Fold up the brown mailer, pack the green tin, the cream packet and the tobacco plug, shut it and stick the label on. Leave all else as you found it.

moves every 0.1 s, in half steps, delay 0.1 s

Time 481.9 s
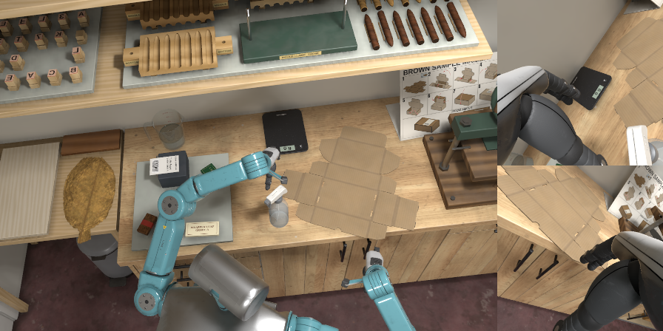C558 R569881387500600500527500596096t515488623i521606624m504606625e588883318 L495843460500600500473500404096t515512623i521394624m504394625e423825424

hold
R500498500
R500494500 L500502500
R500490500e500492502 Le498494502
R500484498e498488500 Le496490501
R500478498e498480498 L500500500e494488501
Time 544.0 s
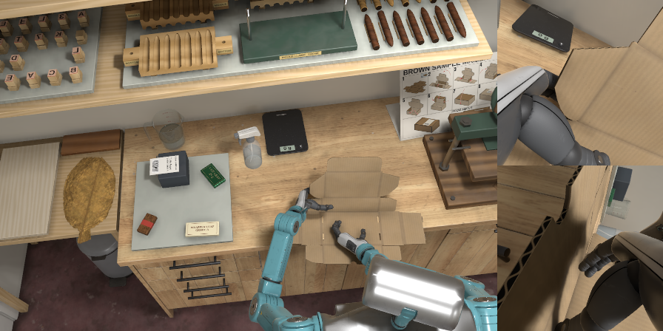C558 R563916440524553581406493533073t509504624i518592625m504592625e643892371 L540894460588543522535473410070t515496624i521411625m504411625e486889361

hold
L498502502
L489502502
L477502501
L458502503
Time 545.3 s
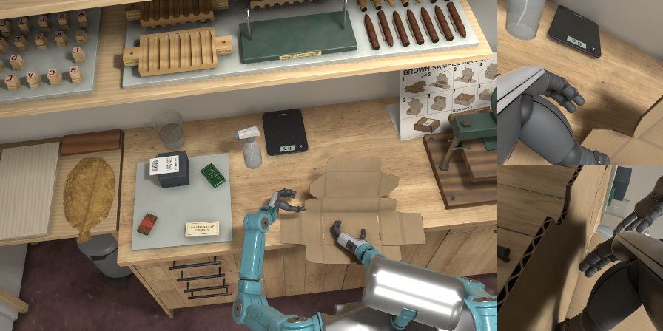C558 R563916440524553581406492533073t509504624i518592625m504592625e643892371 L514899460589544514532462413070t515496624i521411625m504411625e473882361

R503514497 L482540488480506498500
R503508497 L491540492488504499500
R503500497 L497538493
R501500496 L501526484
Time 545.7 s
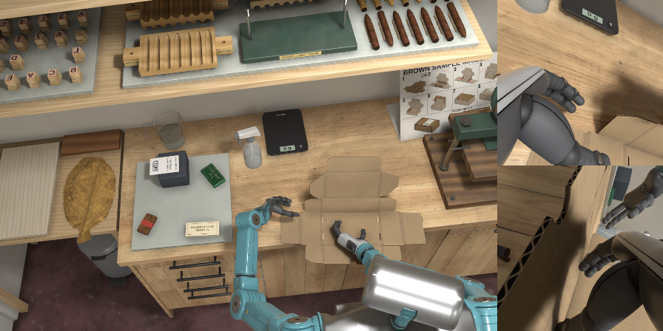C558 R563916440524554581406493533073t510504624i518592625m504592625e643892371 L510907458590544505528451417070t515496624i521411625m504411625e473881362

L500510473
L496504469
R500504498 L496502469
L496502469
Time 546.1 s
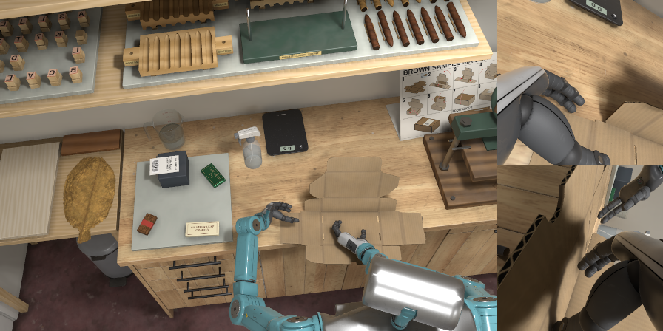C558 R564915439524554580406493533074t512503624i520592625m504592625e643891372 L510909452589545505529452417070t515496624i521411625m505411625e471883356

L497504467
L499504467
L498504471
L498504479m498501500
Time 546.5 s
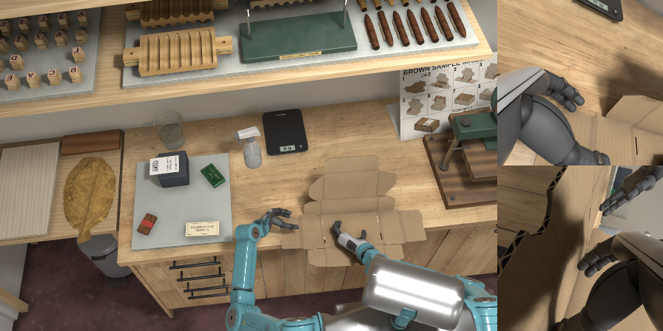C558 R564915439524554580406493533075t512502624i520592625m504592625e644891372 L509909446589545505529452417070t515496624i521411625m505410625e468885350

L499504485
hold
hold
hold
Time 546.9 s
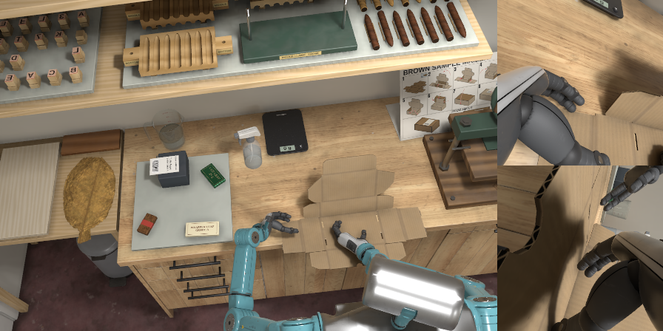C558 R564915439524554580406493533075t512502624i520592625m504592625e644891372 L509909444589545505529452417070t515496624i521411625m504410625e467885348

L498500498502504500500
L497496497503508503500
L494488499509518508500
L492480500514526509500
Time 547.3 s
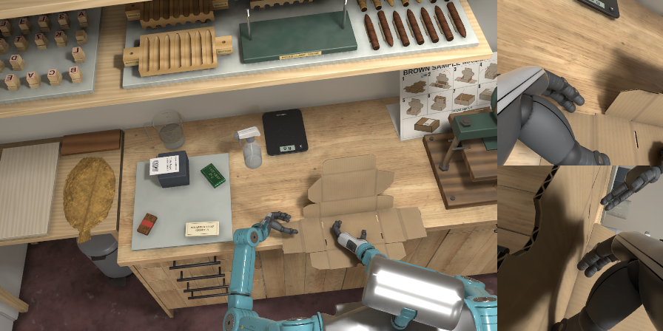C558 R563915439524554580406493533075t512502624i520592625m504592625e644891372 L509908443588547501524456414070t515496624i521411625m503410625e466884349

L492476500516530512500
R500504498t503505501i501497501m500495500 L492476498516530512500t500496500i500504500m501503500
R502496488500498500500t503514501i501491501m500492500 L495476497518532512500i500503500m501501500
R504488472502494502500t503525499i501484500m500490499 L499480496518532512500t501488500i499508500m501504500
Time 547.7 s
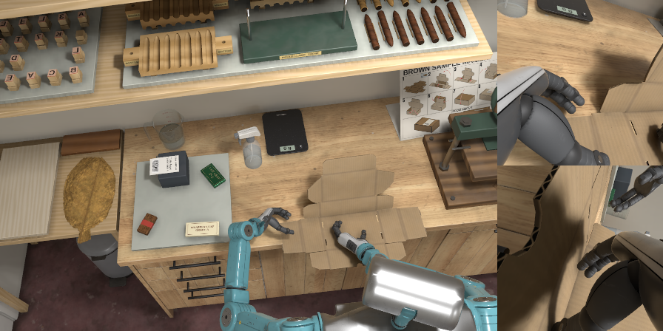C558 R564915439524554580406493532067t514506625i520589626m504587625e644892371 L507903442583555488507469405065t515493624i521414625m504412625e464880353

R509478447503490507500t503529497i500481499m500490499 L504482493518532512500t500498500i500501500m500501500
R519474422504488509500t502526494i500481497m500488498 L508482490518532512500t500491500i500506500m500504500
R525480409504486509500t500495501i500499500m500499501 L509484488518530512500t500503500i500499500m500502500
R517490438503490507500i500504501m500497501 L506490493510520508500t500503500m500501500
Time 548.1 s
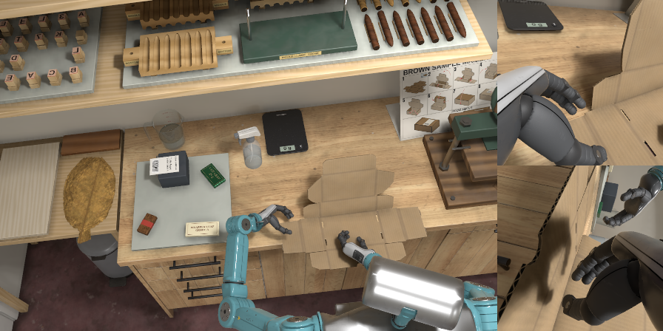C558 R567910424514554583404487524023t516534622i521568624m504575624e654893364 L508900440573564478487481403054t515486624i521418625m504416625e464878356

L502496498503508503500
hold
R500500500 L500500500500500500500
R505498487500498502500 L501498496502504502500
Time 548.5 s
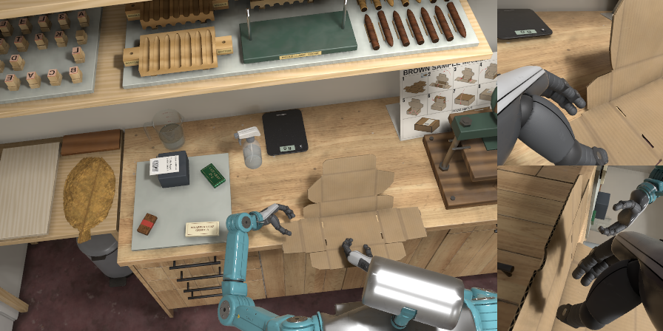C558 R567910421512553584404486522039t515520625i521574626m504574625e656893362 L508899439572566476483483403060t515491624i521416625m504416625e464877357

R511498470502496502500 L503498495505510503500
R516498452500494510500 L508494493511518506500
R520500443496492518500 L512490492516526510500
R523500450490494527500 L514486491518530512500
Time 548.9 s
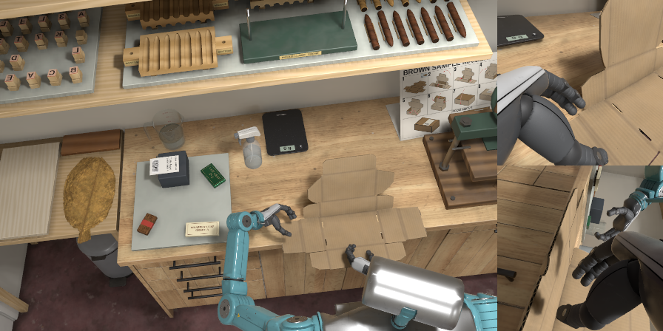C558 R570910412504555584404479518040t515520625i521574626m504574625e662892355 L509898438565571473472489405060t515491624i521416625m504416625e464876358

R522500462487496532500 L516486491518532512500
R521500470485496534500 L518490494518532512500
R518502471482496535500 L519492496518532512500
R518504475482498535500e539482461 L519492496518532512500
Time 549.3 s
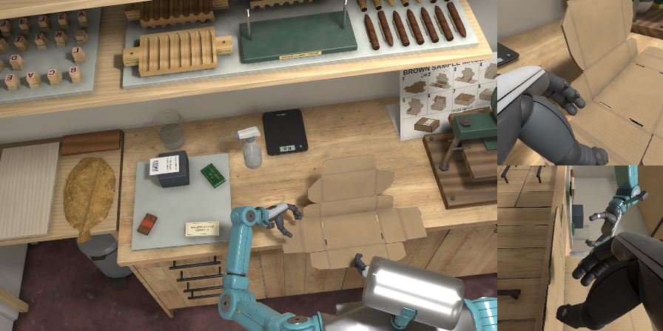C558 R574910405487563577411459519040t515520625i521574626m504574625e672889346 L512896436552580469451498413060t515491624i521416625m504416625e465875362

R519506479484498536500 L521494498518532512500
R515512489484496536500 L522496501518532512500
R511516496484496536500 L524496501518532512500
R507520508484498536500 L524498501517532514500
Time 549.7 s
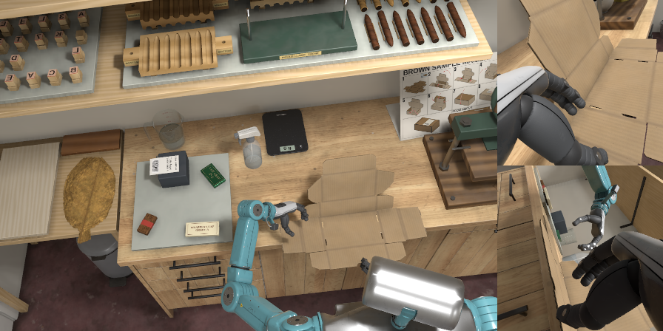C558 R576912401469566569424439523040t515520625i521574626m504574625e677886336 L516895436537588470432504427060t515491624i521416625m504416625e467873367

R503522515482498535500 L524500501517532514500
R502518521483496533500 L526498503518532512500
R502514527483496533500 L527498506518532512500
R504508531483498533500 L527500506518532512500
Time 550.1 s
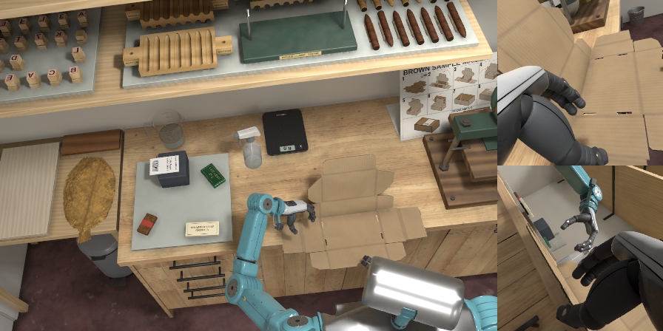C558 R576916405451564559440426530040t515520625i521574626m504574625e668892324 L521896437522594475416505445060t515491624i521416625m504416625e471871372

R503502533485498534500 L527500506518532512500
R502498529488498526500 L527500506518530512500
R500498520492500519500 L529500506518530512500
R499498512496500509500 L547504510520530510500
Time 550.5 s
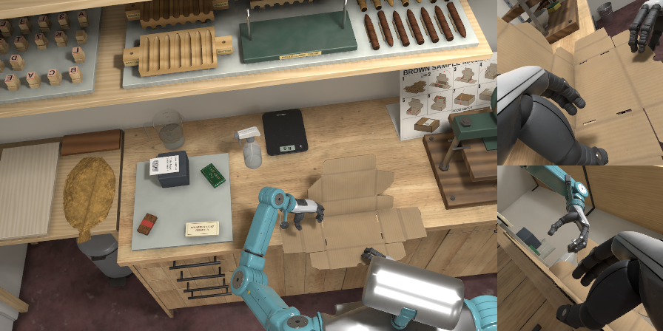C558 R576916411438558553455419537040t515520625i521574626m504574625e659896322 L526896438508598485406503466060t515491624i521416625m504416625e475869377

R499500504 L572510515525528507500
L588518521527526506500
L589524523527526506500
L571544523522520505500
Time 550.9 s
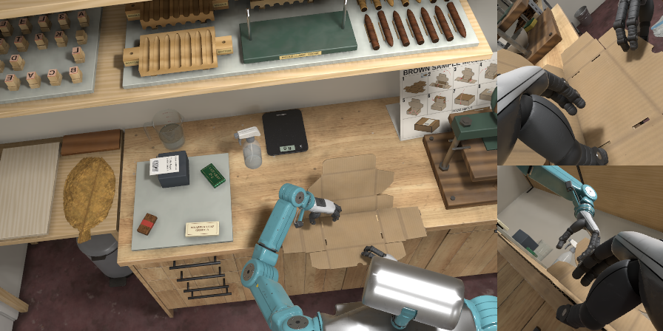C558 R576916411437557553456418537040t515519625i521574626m504574625e659896322 L543899443502600502401502486060t515491624i521416625m504416625e485869382

L545566520514512501500
L520572512
L507560506
L502542502502500500500
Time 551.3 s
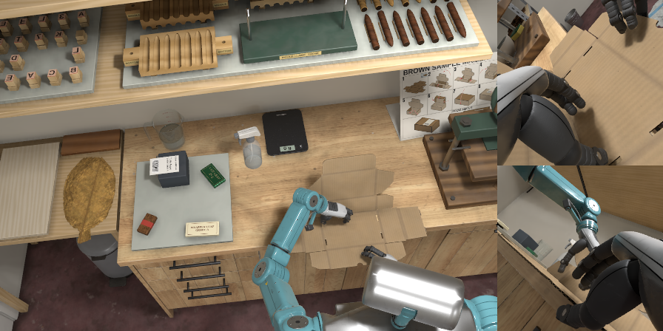C558 R576916411438557553456418537040t515519625i521574626m504574625e659896322 L549913446501600508400502492060t515491624i521416625m504416625e492873382

L500532500
L498522500
L496526499
Lt500498500i500498501
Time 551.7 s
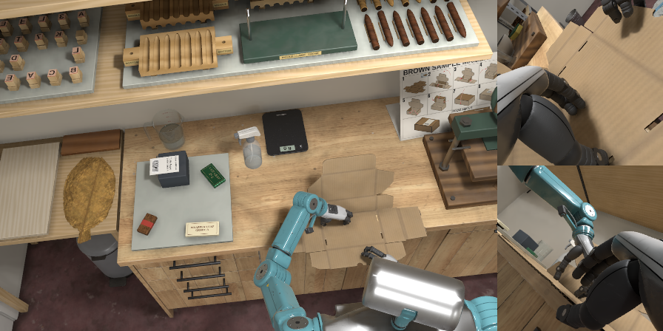C558 R576916411437557553456418537040t515519625i521574626m504574625e659896322 L550915446503600509400504492061t515492624i521417625m504416625e492873381

hold
Li500497501
hold
Lt500497501
Li500496501
hold
R501502504 Lt500497500
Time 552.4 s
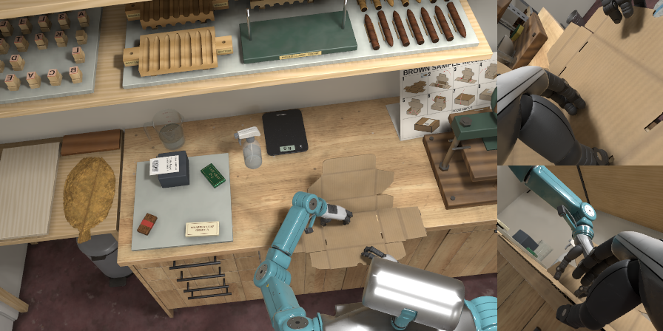C558 R576916411437557553456418537040t515519625i521574626m504574625e659896322 L549915446503600509400504492060t515491625i521417625m504416625e492873381

R501502506 Lt500497500
Li501496500
Li501495500
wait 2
R500496508497500497500 Lt499497500
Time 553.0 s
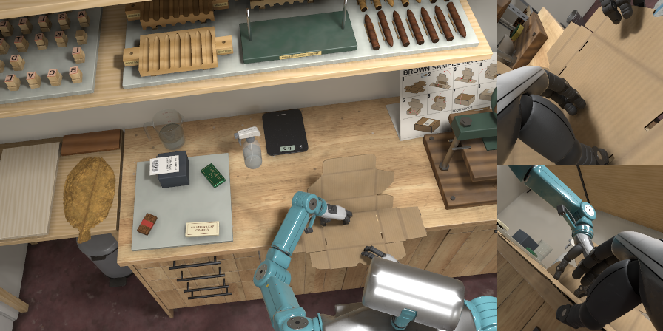C558 R576916411438557553456418537040t515519625i521574626m504574625e659896322 L549915446503600509400504492060t515491625i521416625m504416625e492873381

R499488514493502494500
R497478516488506489500
R492468517485510483500t499501499
R494466517480514479500t498503499
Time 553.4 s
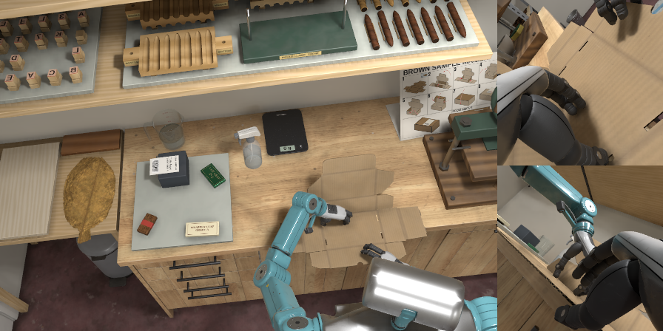C558 R575913413443564551452423543043t516516625i521574626m504574625e672890337 L549915446503599510400504492060t515491625i521416625m504416625e492874381

R498472518476516477500 Li500495500
R498476520473516474500t498506500e518446618
R495474522473514474500t499506500e494460603 Lt499497499
R495474523472514476500t499507500e479472588 Li500495501
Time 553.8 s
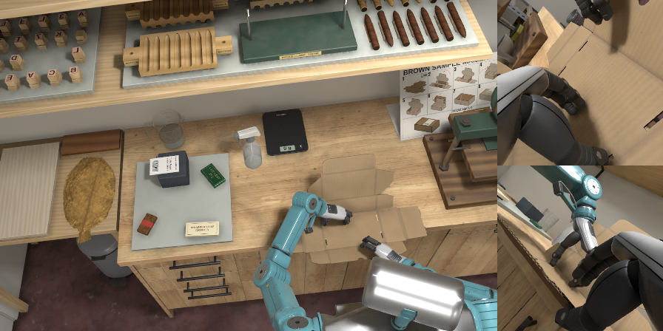C558 R575907416460580544447440561043t515516624i521574626m504574625e677879362 L549915446503600509400504492060t515490625i521416625m504416625e492873381

R492476527472514476500
R491476531470514477500t500506499 Lt499497500
R493478535470514479500t500506499
R494480540472516480500
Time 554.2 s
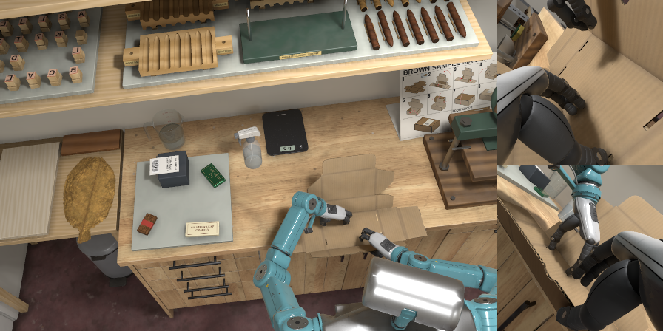C558 R575903421481594528447466578042t514518624i521574626m504574625e669876377 L549915446504599509400505492060t515490624i521416626m504416625e492874381

R493484541471516482500t500507499
R492488545471516484500 Li501495500
R494492550473516484500 Lt499498501
R495502554476516487500t501508499
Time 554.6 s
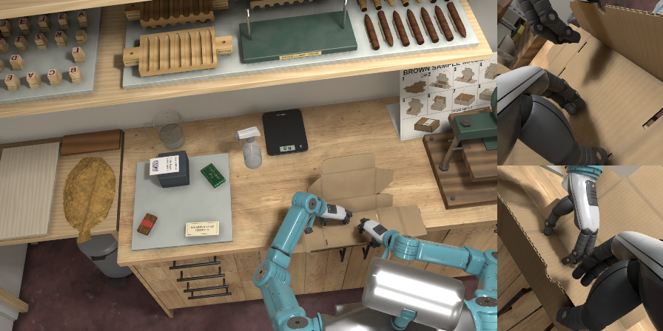C558 R575902428494599511453487587041t515518624i521574626m504574625e659872388 L549915447504599510400504492060t515490624i520415626m504416625e492874381

R496512558481516492500 Li502496500
R496524556483518494500
R498532549485518495500 Lt499499500
R497530534489514496500
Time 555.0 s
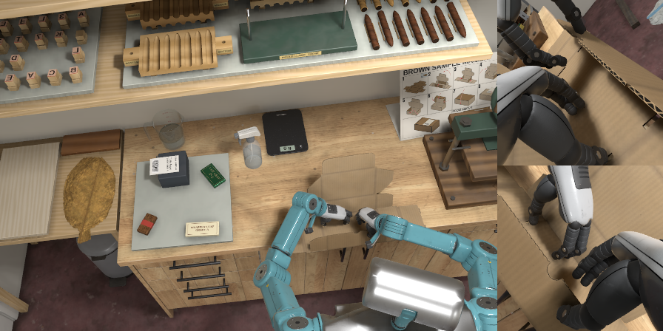C558 R574906438501600496465504594038t515521624i521574626m504574625e650871393 L549915447503599510400504492059t515490625i521415625m504416625e492874381

R497524522493508496500e484496509 Lt499499500
R499514512
Rt501504500 Li502496500
Lt499500500
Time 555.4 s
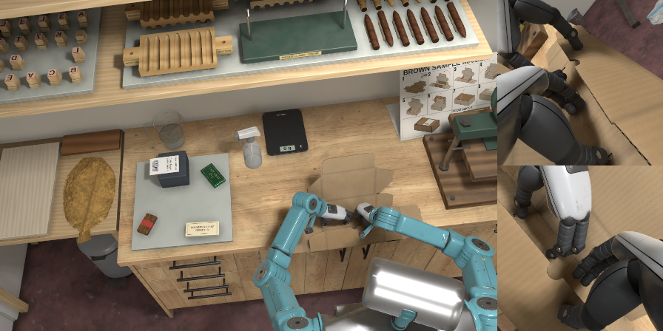C558 R574908441503600492469508595040t515519624i521574626m504574625e648870394 L549915447503599510400504492060t515490625i521415625m504416625e492874381

hold
Rt501505500 Li503497501
hold
L498526498
hold
Lt498500500
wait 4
R502502500502500502500t502505500
R502488492503498503500 Lt498501500i502497500
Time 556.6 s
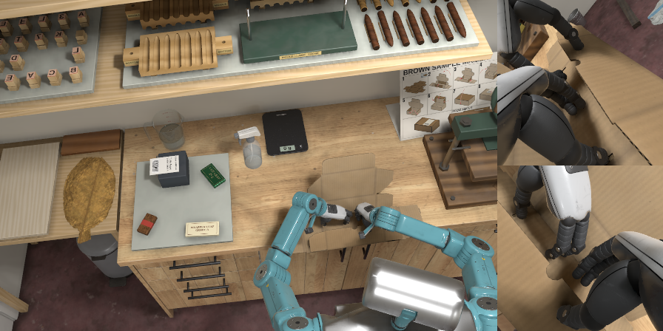C558 R574907440502600492469508595039t515520624i521574626m504574625e648870394 L549915447503599510400504491060t516490625i521416626m504416625e492874381

R505474485506504509500
R511462478508514520500
R520456476505520526500t500498500i500505500m500505500 Li502496500
R525450477499516522500t499494500i500506500m500506500 Lt497500499
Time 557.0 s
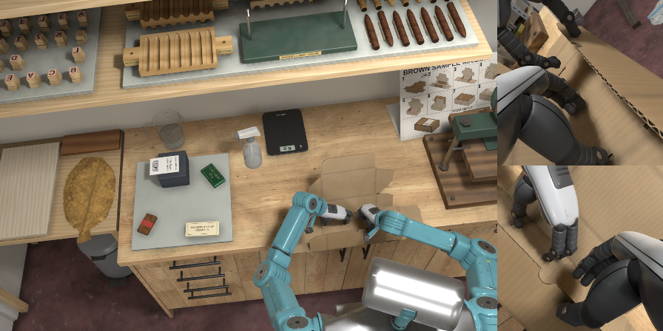C558 R576900436491600497476501597039t517521625i521575626m504575625e654871391 L549915447503599510400504491060t516491624i521416625m504416625e492874381

R540452484493510521500t499492500
R563466493489506524500t499494499
R582480499486506530500t499496500m500501500
R593490503483506531500e599478437
